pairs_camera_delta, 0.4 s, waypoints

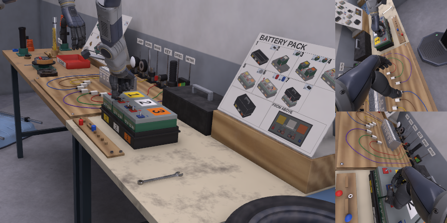R -181 -48 1440, -6 94 33, 18 -31 93, 9, tips 18 30 106, 18 64 108, 6 43 74, -10 40 66, -21 39 59. L -409 -289 1642, -24 84 48, -68 -50 54, 85, tips 15 3 124, 21 -97 125, 4 -97 125, -12 -98 122, -27 -94 107. Base. Camera 534, 6 -94 -32

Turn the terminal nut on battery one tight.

R: position x=+1 y=+1 z=-2 rotation rx=-1.4 ry=+20.5 rz=+7.0 grip=+1 thumb thumb_x=+0 thumb_y=+0 thumb_z=+0 index index_x=+0 index_y=-1 index_z=+0 middle middle_x=+0 middle_y=+0 middle_z=+0 ring ring_x=+0 ring_y=+0 ring_z=+0 little little_x=+0 little_y=+0 little_z=+0 | L: position x=+0 y=+0 z=-1 grip=+1 thumb thumb_x=+0 thumb_y=+0 thumb_z=-1 index index_x=+0 index_y=+0 index_z=+0 middle middle_x=+0 middle_y=+0 middle_z=+0 ring ring_x=+0 ring_y=+0 ring_z=+0 little little_x=-1 little_y=-3 little_z=-1 | base forward=+0 left=+0 turn_left=+0.0
